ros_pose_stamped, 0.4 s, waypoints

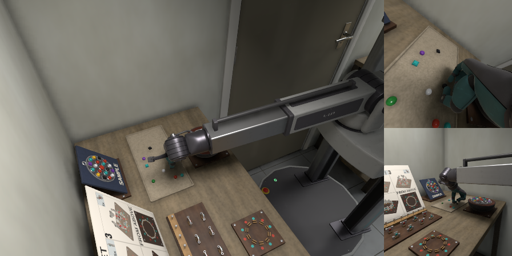R 776 -99 12, 0 0 -100, -10 -100 0, 1, tips 17 33 104, 18 62 104, 6 36 87, -8 32 78, -18 32 70. Base. Camera 882 548 828, -21 -69 -69, -96 29 0
pose: {position: {x: 0.7757, y: -0.0994, z: 0.0124}, orientation: {x: -0.999, y: 0.048, z: -0.002, w: 0.001}}
gripper: {position: 0.0007}
thumb: {thumb_x: 0.0175, thumb_y: 0.0334, thumb_z: 0.1035}
index: {index_x: 0.0184, index_y: 0.0624, index_z: 0.1044}
middle: {middle_x: 0.0058, middle_y: 0.0358, middle_z: 0.0865}
ring: {ring_x: -0.0085, ring_y: 0.0315, ring_z: 0.0780}
little: {little_x: -0.0181, little_y: 0.0323, little_z: 0.0700}
base: {forward: 0.0000, left: 0.0000, turn_left: 0.000}

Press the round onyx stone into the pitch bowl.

pose: {position: {x: 0.7789, y: -0.0993, z: 0.0026}, orientation: {x: -0.999, y: 0.048, z: -0.002, w: 0.002}}
gripper: {position: 0.0000}
thumb: {thumb_x: 0.0175, thumb_y: 0.0374, thumb_z: 0.1040}
index: {index_x: 0.0194, index_y: 0.0574, index_z: 0.1034}
middle: {middle_x: 0.0064, middle_y: 0.0355, middle_z: 0.0864}
ring: {ring_x: -0.0086, ring_y: 0.0307, ring_z: 0.0768}
little: {little_x: -0.0174, little_y: 0.0329, little_z: 0.0708}
base: {forward: -0.0002, left: 0.0000, turn_left: 0.000}
